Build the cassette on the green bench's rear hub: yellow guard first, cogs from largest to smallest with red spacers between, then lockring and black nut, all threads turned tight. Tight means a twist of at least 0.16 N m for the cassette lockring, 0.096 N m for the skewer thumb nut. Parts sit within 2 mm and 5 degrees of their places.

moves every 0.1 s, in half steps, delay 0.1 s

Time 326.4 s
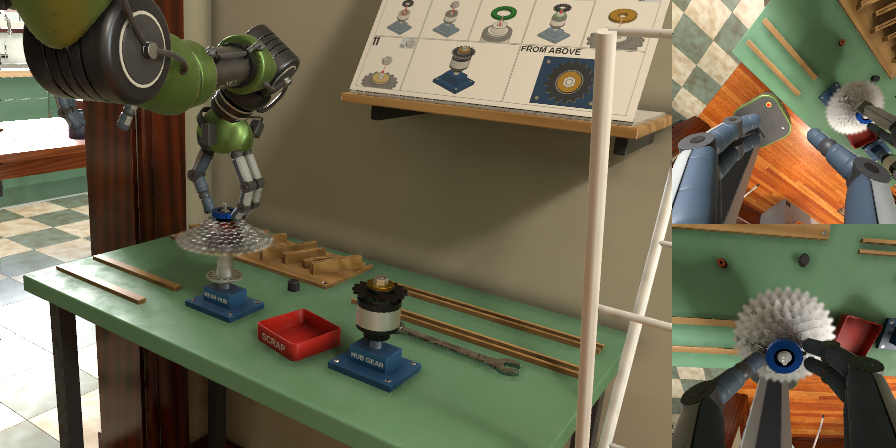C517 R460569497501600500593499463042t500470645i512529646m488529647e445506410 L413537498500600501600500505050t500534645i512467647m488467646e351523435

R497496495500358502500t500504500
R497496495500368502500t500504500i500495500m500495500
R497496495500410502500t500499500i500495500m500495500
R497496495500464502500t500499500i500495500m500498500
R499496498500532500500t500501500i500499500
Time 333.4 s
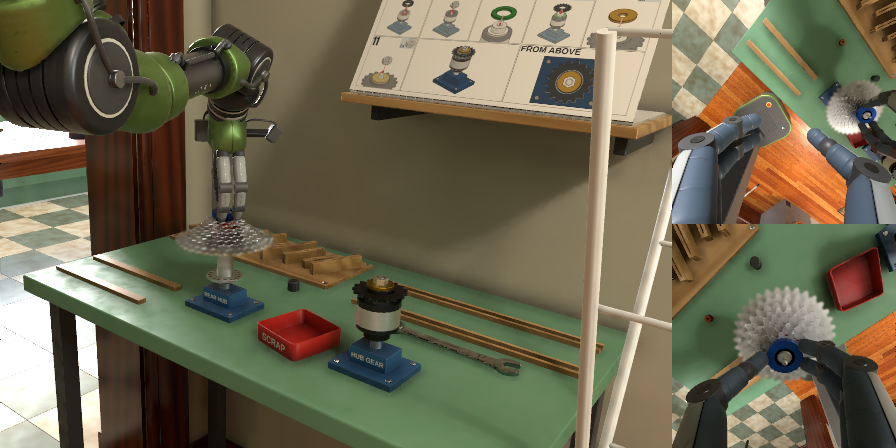C517 R460569498500600499529500404033t500474645i512524647m488524647e439513399 L413537498500600501600500505050t500534645i512467647m488467646e351523435

R499498498500474498500t500498500i500501500m500502500
R497498497499416498500t500496500i500503500m500503500
R497498497500378498500
R498498500500362500500t500497500
R499498498501358502500t500499500i500503500m500502500
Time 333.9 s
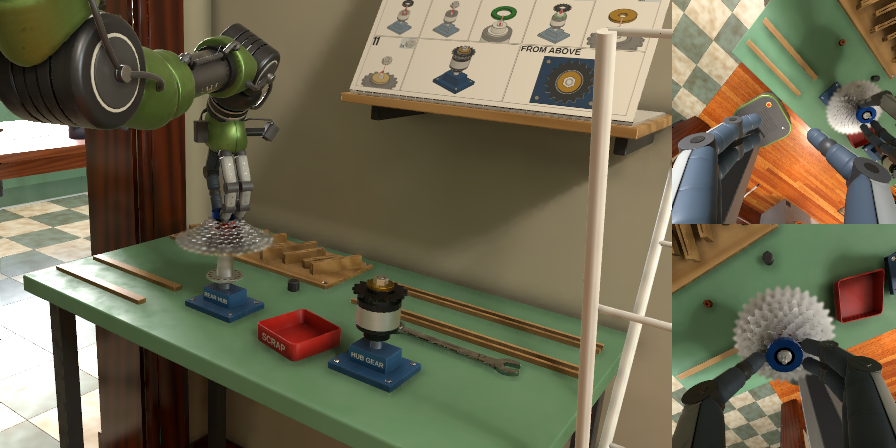C517 R460569497501600499562499421040t500470645i512527647m488528647e440512401 L413537498500600501600500505050t500534645i512467647m488467646e351523435

R499496498501358502500
R499496496500358502500
R499496498500358502500t500504501i500495500m500495500
R499496498500358502500i500495500m500494500
R497496495500368502500t500505500i500495500m500494500
